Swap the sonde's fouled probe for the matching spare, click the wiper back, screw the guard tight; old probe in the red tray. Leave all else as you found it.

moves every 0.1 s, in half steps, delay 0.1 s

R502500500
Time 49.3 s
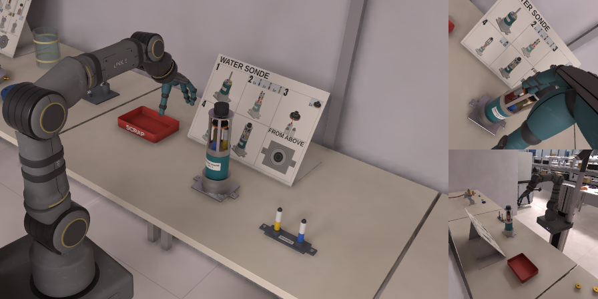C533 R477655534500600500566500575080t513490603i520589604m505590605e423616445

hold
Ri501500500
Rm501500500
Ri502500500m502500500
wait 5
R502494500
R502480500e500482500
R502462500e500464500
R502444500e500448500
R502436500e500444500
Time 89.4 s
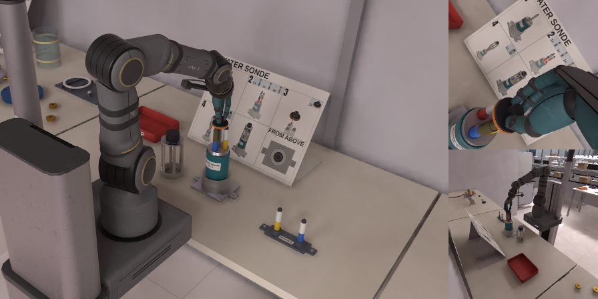C533 R507669549500600500534500594011t513527604i520552605m505551605e455598464

Rt502521491i498488496m500489495
Rt501515494i498491497m500492497
R502498500
R500494500t501517493i498490496m499492496
R502488500t501516494
R502484500t501517494
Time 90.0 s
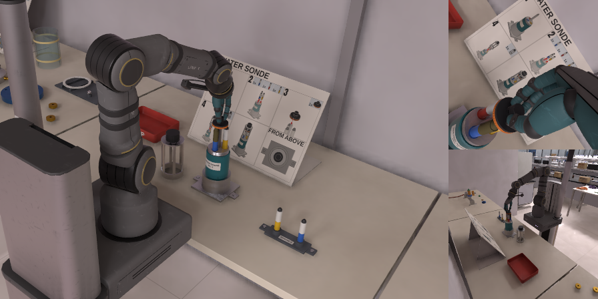C533 R507669549500600499534500594010t513528604i520551605m505550605e455598464

R508472498t502519492i498489496m500490495
R518460493t501516494i498491497m500493497
R545470483
R578500468
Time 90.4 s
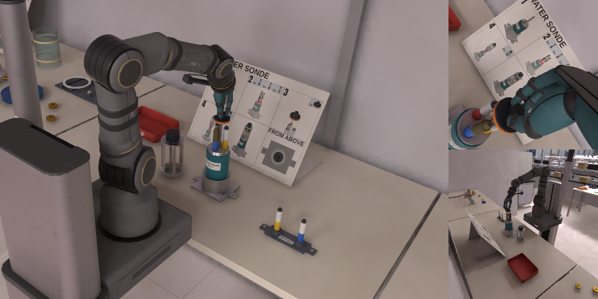C533 R509664548500600500534500594010t513528604i520551605m505550605e455598463

R600540460
R607574458t502518493i498490496m500491496
R598596462500500500500t502521492i498488496m500490496
R588610465t503523490i497487495m500489495
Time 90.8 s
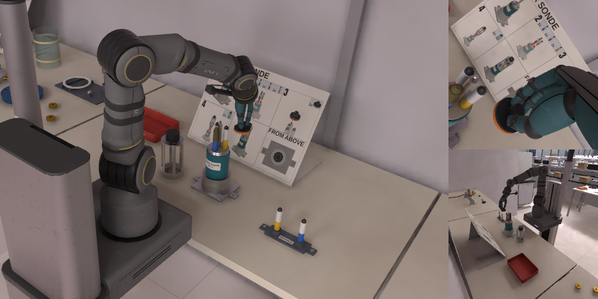C533 R523671542499600500533500594009t513528604i520551605m505550605e459598469

R576620468
R566628472
R555634477i498487495
R543640482
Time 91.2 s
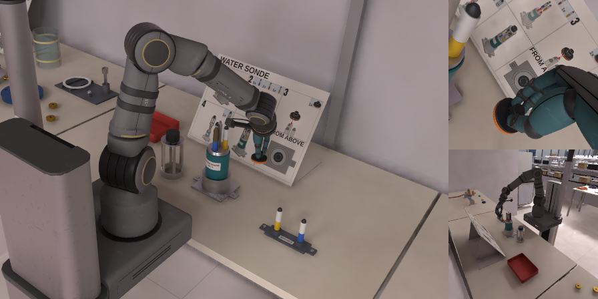C533 R536691537499600500533501594009t513528604i519551605m505550605e467599489

R531640488
R518634493
R510612497
R502582500
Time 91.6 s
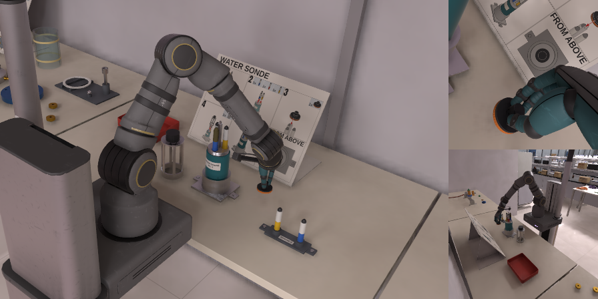C533 R541714535500600499534501594009t513529604i520551605m505550605e480609504

R500550500e523530525
R498524502t502519492i498488495m500490495
Rt501515495i498491497m500492497
hold
